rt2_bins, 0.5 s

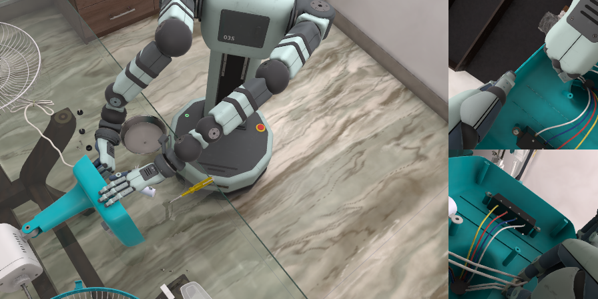R 636 -344 145, 75 -57 -34, 65 73 22, 0, tips 13 37 102, 14 50 105, 5 38 52, -8 37 47. L 659 -226 159, 34 -34 -88, -54 69 -47, 25, tips 47 -87 62, 23 -120 81, 4 -128 86, -15 -122 82. Camera 1059 -28 1133, -51 3 -86, -13 99 11

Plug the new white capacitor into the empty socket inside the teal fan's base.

0 129 129 129 126 127 126 255 125 120 138 125 136 139 128 128 128 128 128 128 129 128 128 128 128 128 190 128 128 128 128 128 128 128 128 128 129 129 128
